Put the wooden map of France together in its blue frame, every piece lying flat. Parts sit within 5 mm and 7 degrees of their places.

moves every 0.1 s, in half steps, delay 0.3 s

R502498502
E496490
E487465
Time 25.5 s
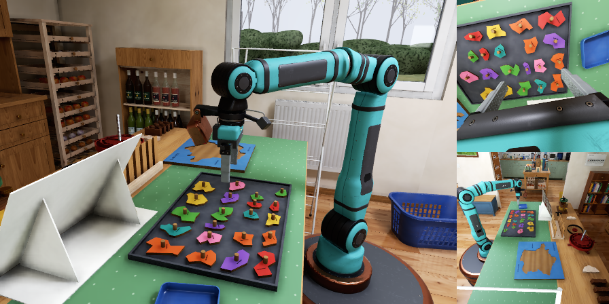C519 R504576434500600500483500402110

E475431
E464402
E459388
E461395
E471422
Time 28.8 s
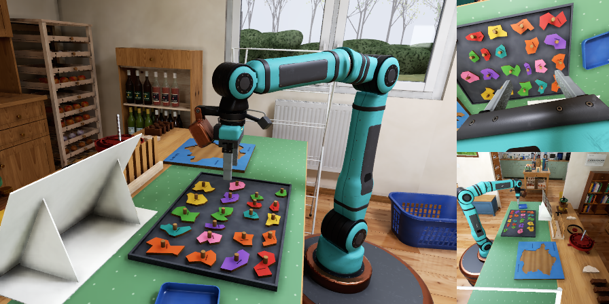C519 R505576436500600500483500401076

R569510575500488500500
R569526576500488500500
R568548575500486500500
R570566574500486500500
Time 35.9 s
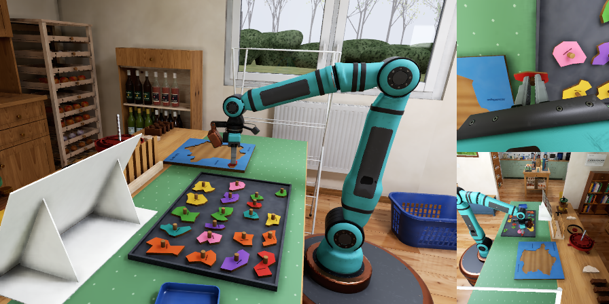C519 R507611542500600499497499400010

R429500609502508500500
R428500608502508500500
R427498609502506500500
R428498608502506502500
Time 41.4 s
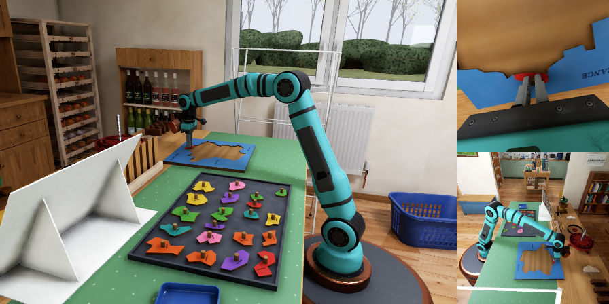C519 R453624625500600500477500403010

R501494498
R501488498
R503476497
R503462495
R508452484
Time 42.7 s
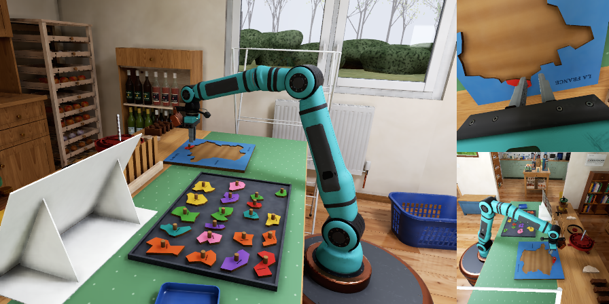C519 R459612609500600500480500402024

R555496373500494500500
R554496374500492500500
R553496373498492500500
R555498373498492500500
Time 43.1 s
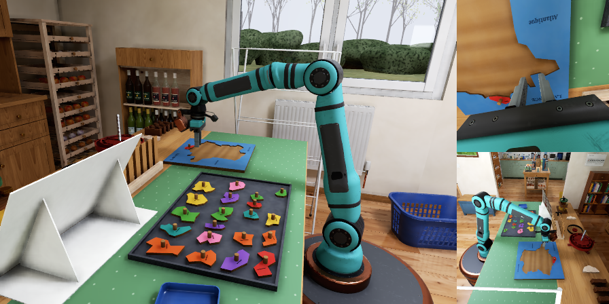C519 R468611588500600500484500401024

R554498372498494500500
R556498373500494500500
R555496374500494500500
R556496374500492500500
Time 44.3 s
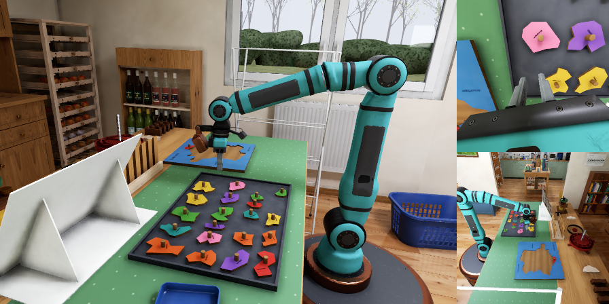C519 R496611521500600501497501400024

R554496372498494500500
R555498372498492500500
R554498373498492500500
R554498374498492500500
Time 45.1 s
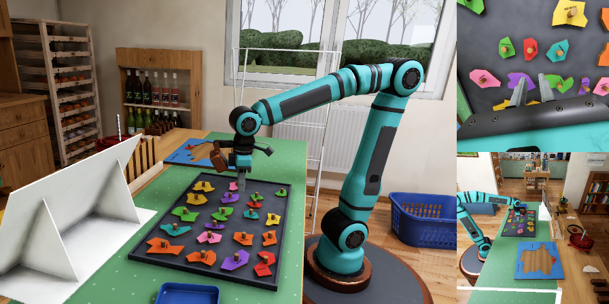C519 R515611478500600501506501400024

R553498372498492500500
R550498378498492500500
R546502392498494498500
R537506412498494498500
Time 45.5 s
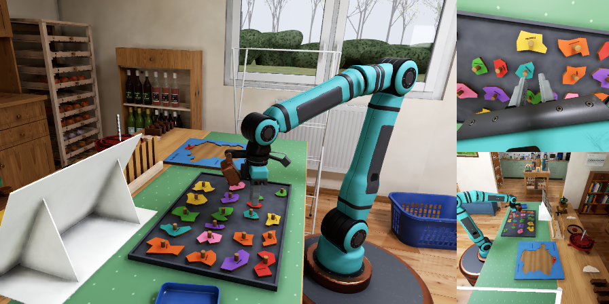C519 R525611456500600501510501401024

R529510433
R519514454498496500500
R512516473
R506516487
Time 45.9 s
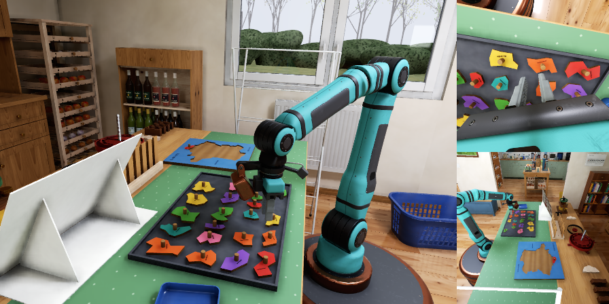C519 R532612438500600501514501401024

R503514494
R502508498
R502504500
hold
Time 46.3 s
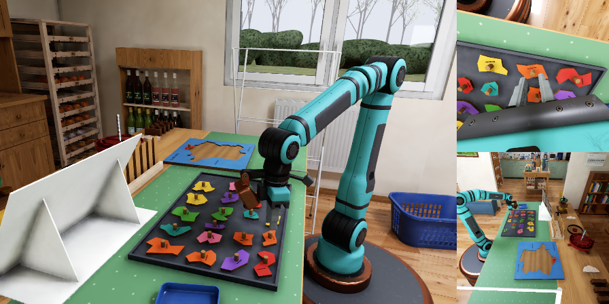C519 R534615433500600500516500401024

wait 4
R502498502
R501498504
hold
hold
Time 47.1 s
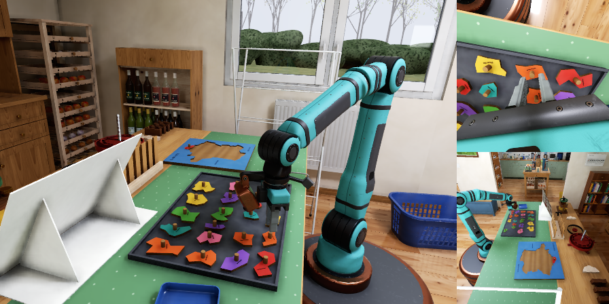C519 R534616433500600500516500401024

hold
R502510500
R502522502
R502532502
R502532502
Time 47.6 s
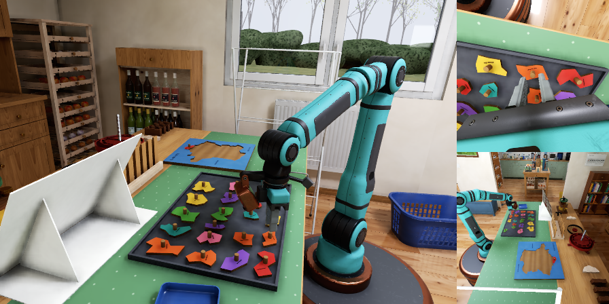C519 R534616433500600500516500401024

R502526500
R502520500
hold
hold
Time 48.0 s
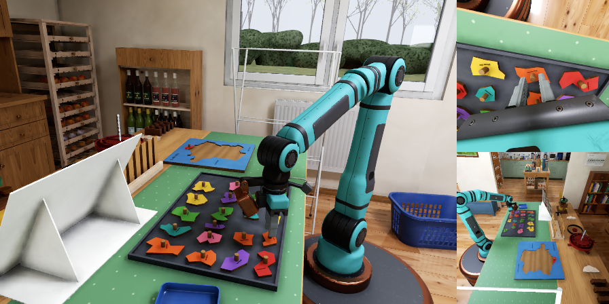C519 R534621433500600500516500401024

hold
hold
R502498502500500500476
hold
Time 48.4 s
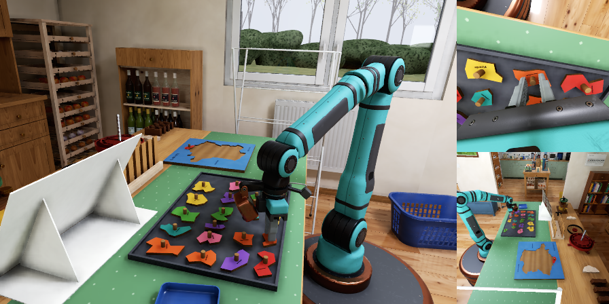C519 R534624433500600500516500401024

hold
R502498500
R502496500
R502490500
R502478502
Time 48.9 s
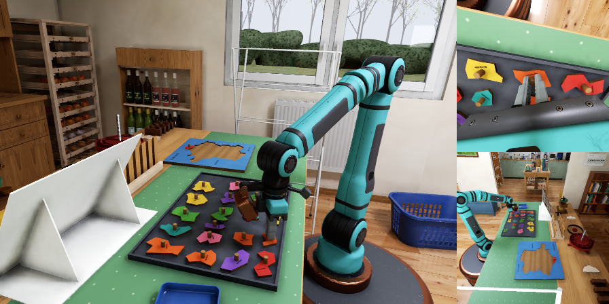C519 R534624433500600500516500401010

R501462506
R496452515
R489450531500502500500
R479456553500504500500
R470464578500506500500
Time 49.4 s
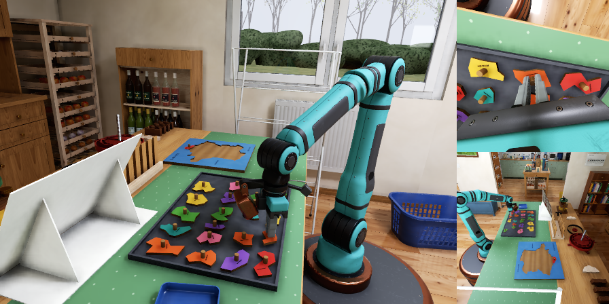C519 R534621433500600500516500401010

R459472599500508500500
R454480615502508502500
R450488623502508502500
R450494625502508502500
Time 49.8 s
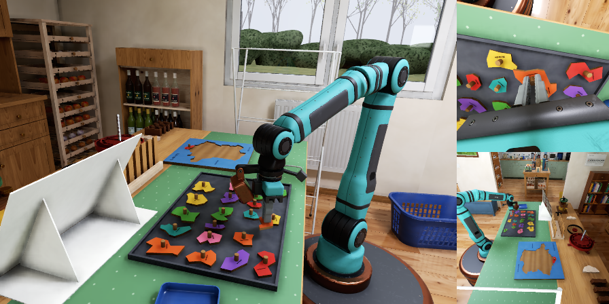C519 R531614441501600500514500401010

R447498625502508500500
R447498626502506500500
R448498626502506500500
R448498627502506502500
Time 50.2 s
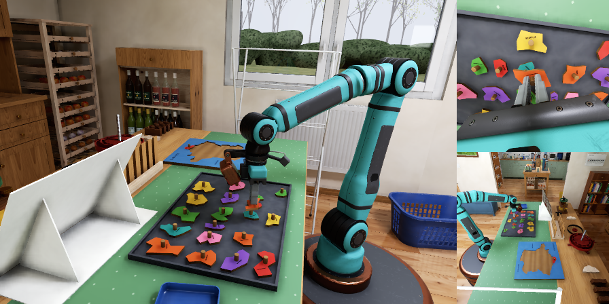C519 R522611462500600499509499400010

R449500627502508502500
R448500626502508502500
R447500626504508500500
R447498627504506500500
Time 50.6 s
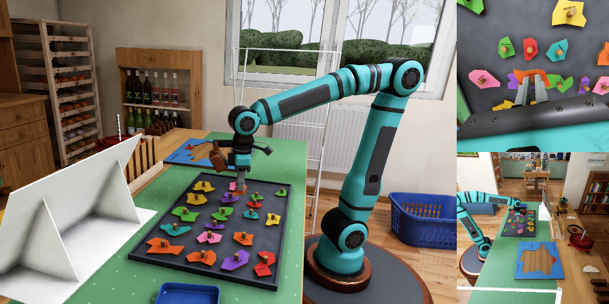C519 R513611483501600499505499400010

R447498625502506500500
R448500626502506500500
R449500626502508500500
R448500627502508500500
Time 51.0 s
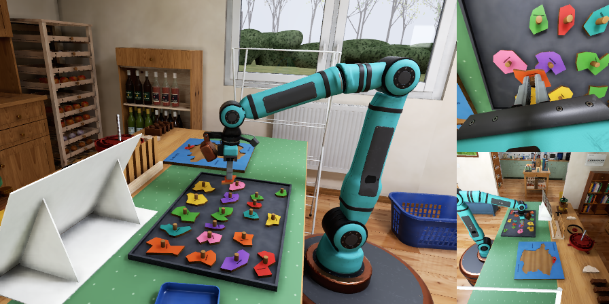C519 R503611505500600499500499400010

R448498626502508500500
R448498624502506502500
R447498625502506502500
R448500626502508500500
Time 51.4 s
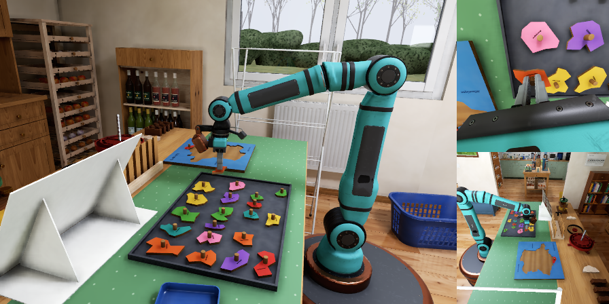C519 R494611527500600499495499400010

R447500626502508500500
R447500625502508500500
R446498626502506500500
R448498625502506500500
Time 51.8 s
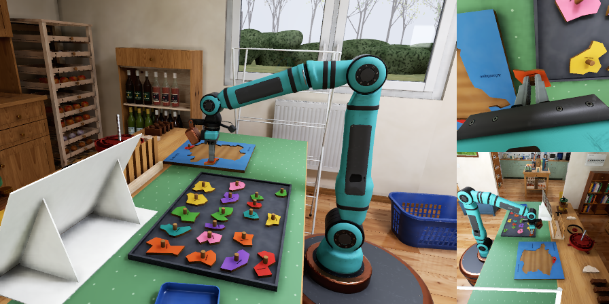C519 R485611549500600499491499400010

R447500625502508500500
R448500624502508502500
R450500616500508502500
R456502604500506502500
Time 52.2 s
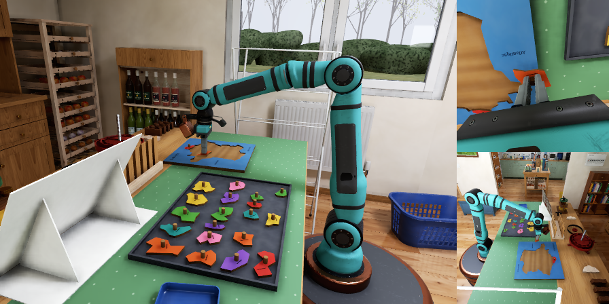C519 R475611571500600500487500401010

R466506585502506500500
R475510563502506500500
R483514542
R488514523
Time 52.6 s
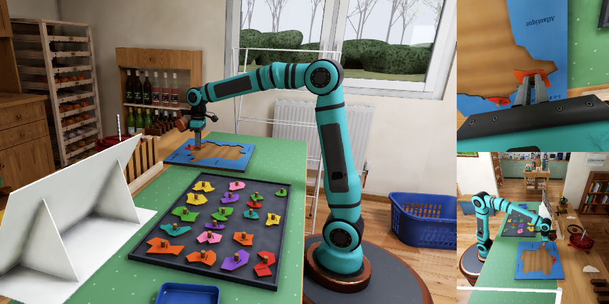C519 R466612591500600499482499402010

R494516511
R498512502
R502508500
hold
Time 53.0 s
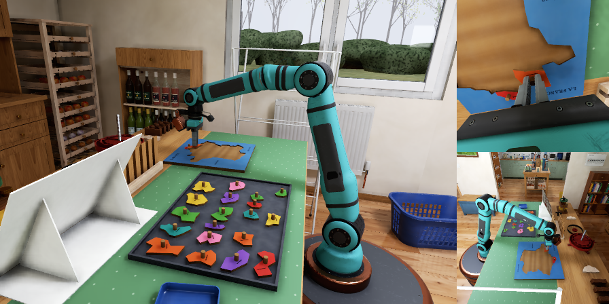C519 R463614601500600500480500402010

hold
hold
hold
hold
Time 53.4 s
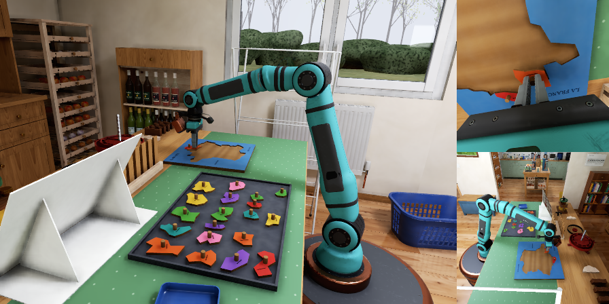C519 R462616601500600500480500402010

R501496496
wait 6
R502508498
R499518496
R499524496
R500522498
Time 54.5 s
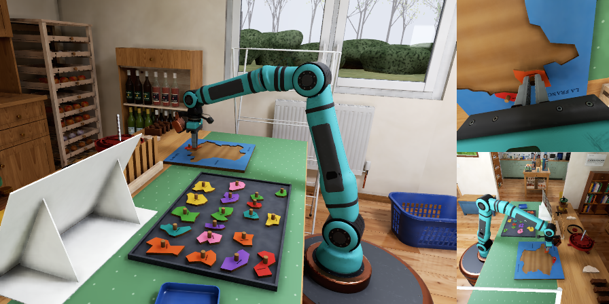C519 R462616601500600500480500402010

R502516498
R502512498
R502510498
R502510498
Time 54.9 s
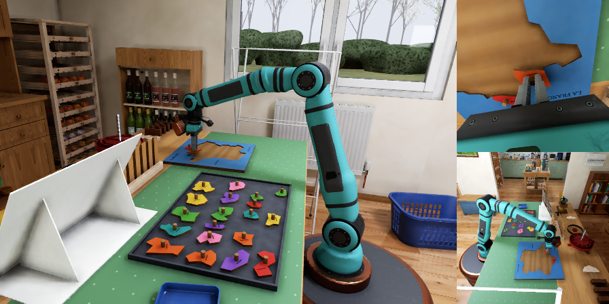C519 R462620601500600500480500402010

R500508500
R500506498
hold
R502500498
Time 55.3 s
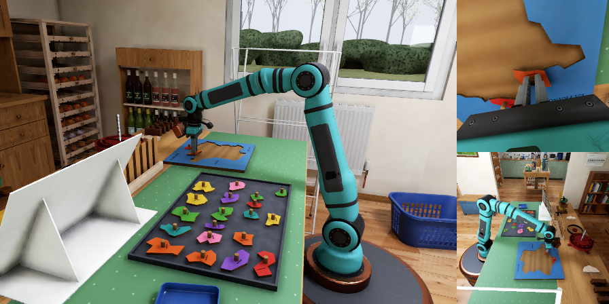C519 R462623601500600500480500402010

hold
hold
R502498498500500500514
hold
hold
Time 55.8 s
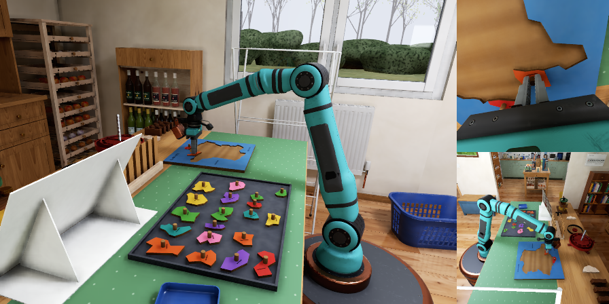C519 R462624601500600500480500402010

hold
R502494500
R502488500
R502476498
R503462493
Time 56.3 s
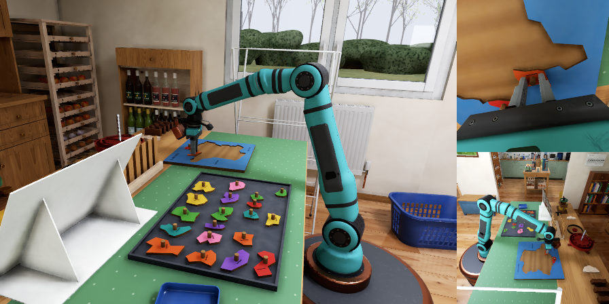C519 R462624601500600500480500402024

R505452483
R509450465500504500500
R515454442500506500500
R521462416500508500500
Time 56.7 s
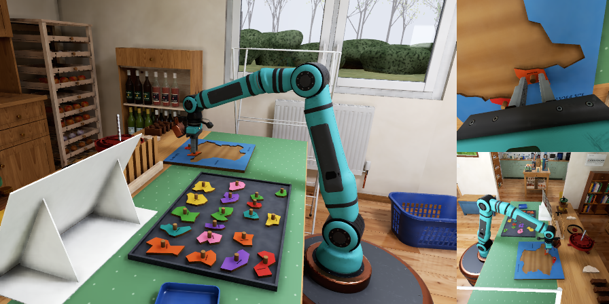C519 R462621601500600500480500402024

R527472393500508500500
R533480377500508500500
R535486368500508500500
R535492365500508500500
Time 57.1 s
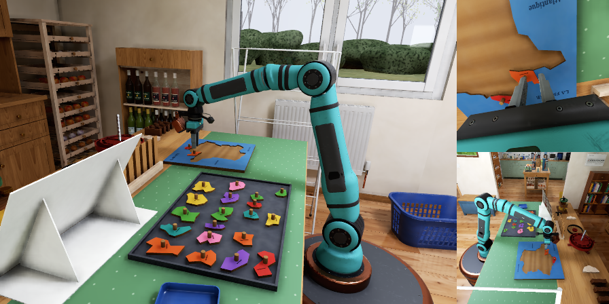C519 R464614592500600500477500403024

R535496364500508500500
R534498365500508500500
R534498364498508501500
R535498365498508501500
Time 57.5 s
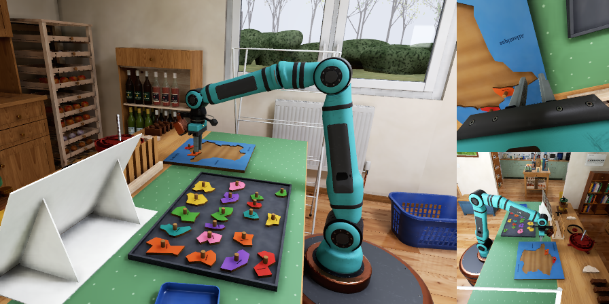C519 R469611570500600500472501404024

R535498364498510501500
R535498363498510501500
R536498364498510501500
R536498364498508501500
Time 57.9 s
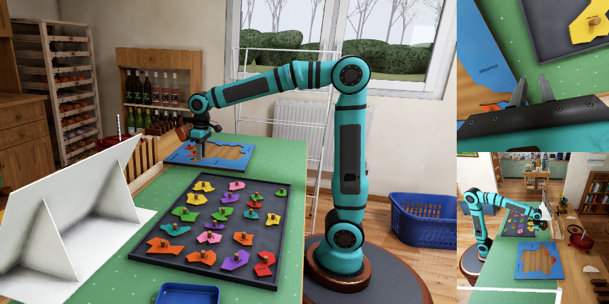C519 R475611547500600501467501405024

R535496366500508500500
R533496365499508498500
R534498364497508499500
R535498365497508499500
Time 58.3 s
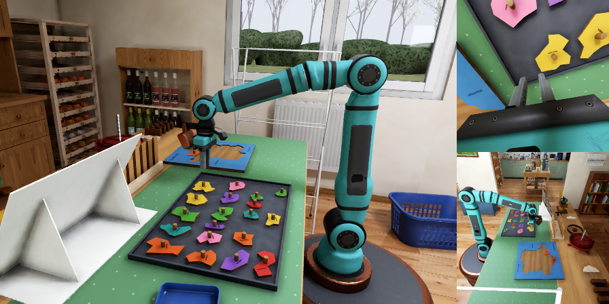C519 R481611523500600501462500408024

R535498365498508501500
R535496367498508501500
R535498365498508501500
R535498364497508499500
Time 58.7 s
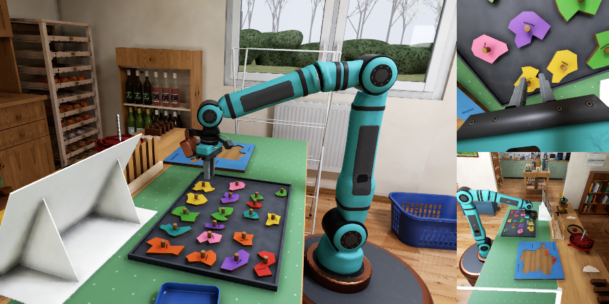C519 R487611500500600501458501409024

R534498365497510499500
R534498364499510498500
R533498365500508500500
R535498365498508501500
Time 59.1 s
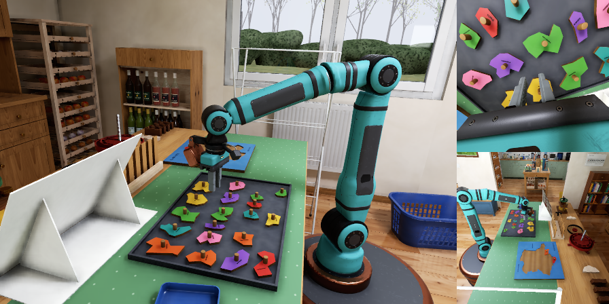C519 R493611476500600501453501412024

R535498366498508501500
R533498366497508499500
R533498364497508499500
R534498364497508499500
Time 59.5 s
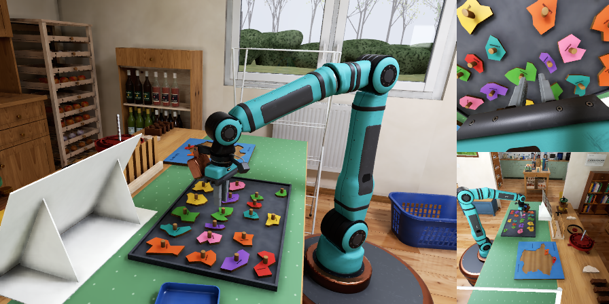C519 R499611453500600501448501414024

R534498373499510498500
R528500387499510498500
R522506409499508498500
R516510430497506500500
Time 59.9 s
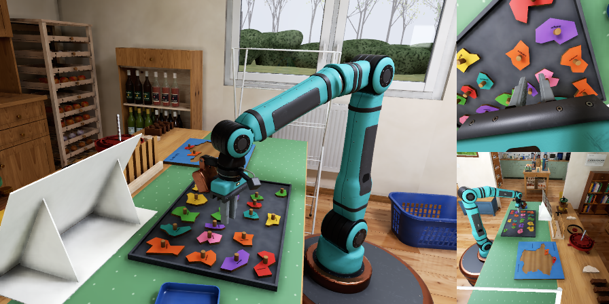C519 R505611429500600501444500417024

R513514453
R508516471498502501500
R505516486
R504514495
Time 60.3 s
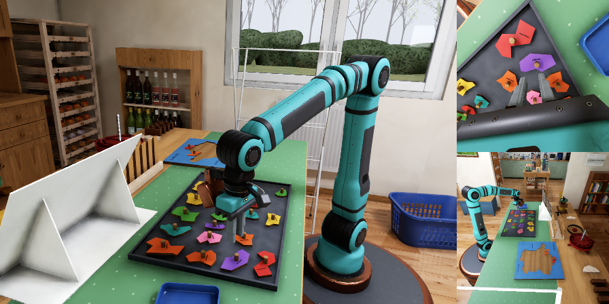C519 R509612412500600501440501420024

R503508500
hold
hold
R501498502
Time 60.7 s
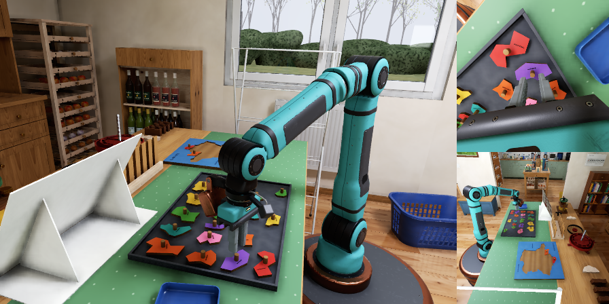C519 R510616408500600500439500421024

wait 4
R502496503
hold
hold
R502498503
hold
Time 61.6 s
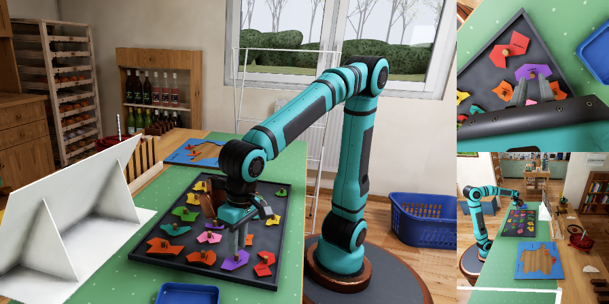C519 R510616408500600500439500421024

hold
R501510502
R501522502
R501532502
R501530502
R501526502
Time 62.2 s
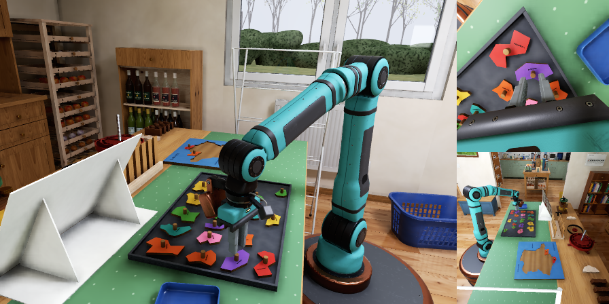C519 R510617408500600500439500421024

R501520502
hold
hold
hold
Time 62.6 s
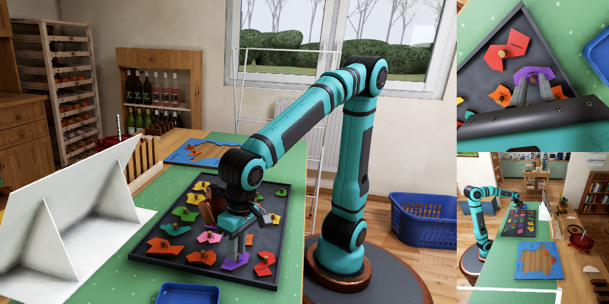C519 R510622408500600500439500421024

R501498502500500500476
hold
hold
hold
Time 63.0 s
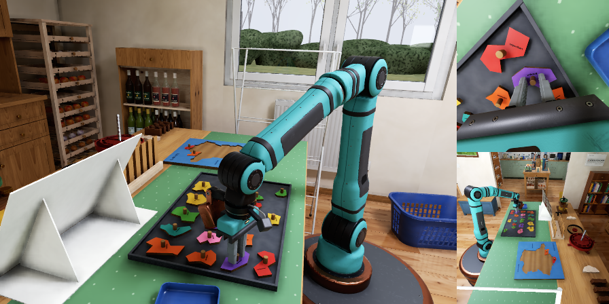C519 R510624408500600500439500421024

R503496500
R503492500
R501484502
R501470504
R500456510
R497450525500498500500
